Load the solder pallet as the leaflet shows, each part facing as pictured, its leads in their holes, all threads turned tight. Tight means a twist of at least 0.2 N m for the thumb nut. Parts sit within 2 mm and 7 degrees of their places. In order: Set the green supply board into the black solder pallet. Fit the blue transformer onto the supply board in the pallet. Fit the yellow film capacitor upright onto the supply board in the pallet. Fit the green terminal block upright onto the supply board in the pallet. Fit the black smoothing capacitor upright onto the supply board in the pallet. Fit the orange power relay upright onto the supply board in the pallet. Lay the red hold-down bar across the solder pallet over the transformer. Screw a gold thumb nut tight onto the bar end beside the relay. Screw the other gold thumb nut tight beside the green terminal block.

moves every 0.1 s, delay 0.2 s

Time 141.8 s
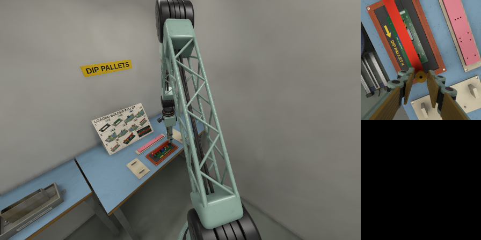C535 R476681444500600500462500593031e492494386

R500500500501459500500
R500500500501459500500
R500500500500465500500
R500500500500480500500
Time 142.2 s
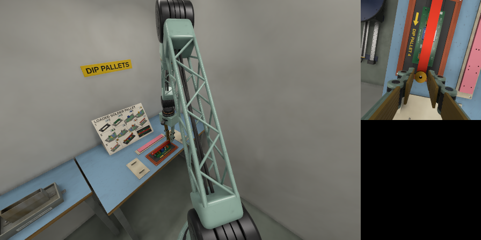C535 R476681443499600500416499554031e492494386

hold
hold
hold
R500500500500502500489
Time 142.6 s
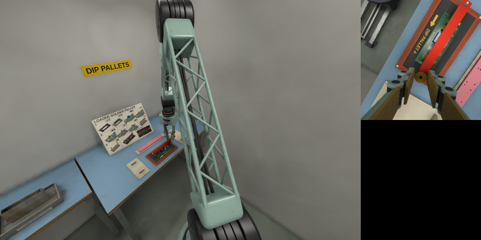C535 R476680443499600501405499530031e492494386

R500500500500506500500
R500500500500519500500
R500500500500533500500
R500500500500540500500
